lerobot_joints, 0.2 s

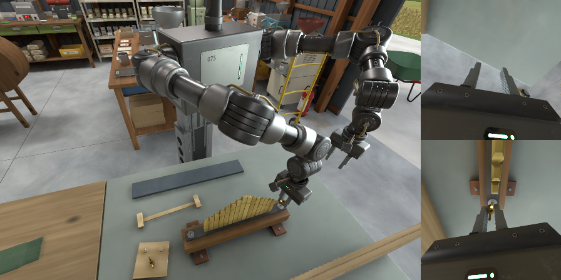R joints 93 -7 -123 72 -59 12 -95, 542 0 126, 1 -1 -100, -100 4 -1, 16. L joints 103 28 -116 93 -69 10 64, 561 241 221, 0 -1 -100, -100 0 0, 44. Torso joints 852. Base. Camera 680 -451 769, -60 43 -67, 57 82 3
{"right_j1.pos": 93.1, "right_j2.pos": -7.4, "right_j3.pos": -122.9, "right_j4.pos": 72.4, "right_j5.pos": -59.1, "right_j6.pos": 12.0, "right_j7.pos": -95.4, "right_grip.pos": 15, "left_j1.pos": 102.7, "left_j2.pos": 27.8, "left_j3.pos": -116.0, "left_j4.pos": 92.7, "left_j5.pos": -69.1, "left_j6.pos": 10.2, "left_j7.pos": 64.0, "left_grip.pos": 40, "t1.pos": 851.8, "forward.pos": 0.0, "left.pos": 0.0, "turn_left.pos": 0.0}

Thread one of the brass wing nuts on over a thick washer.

{"right_j1.pos": 91.7, "right_j2.pos": -7.5, "right_j3.pos": -123.2, "right_j4.pos": 72.4, "right_j5.pos": -58.2, "right_j6.pos": 11.0, "right_j7.pos": -95.5, "right_grip.pos": 11, "left_j1.pos": 102.7, "left_j2.pos": 27.8, "left_j3.pos": -116.0, "left_j4.pos": 92.7, "left_j5.pos": -69.1, "left_j6.pos": 10.2, "left_j7.pos": 64.0, "left_grip.pos": 40, "t1.pos": 851.8, "forward.pos": 0.1, "left.pos": 0.0, "turn_left.pos": 0.0}
